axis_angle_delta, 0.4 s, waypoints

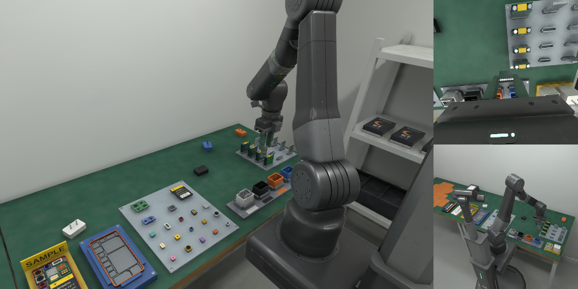R 407 -233 122, 0 0 -100, 0 -100 0, 32. Base. Camera -154 569 643, 63 -61 -48, -66 -74 6

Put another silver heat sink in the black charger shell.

position: -9.2 13.0 -0.2; rotation: 0.98 0.20 0.09 0.2; gripper: 0.0
base: 0.0 0.0 0.0
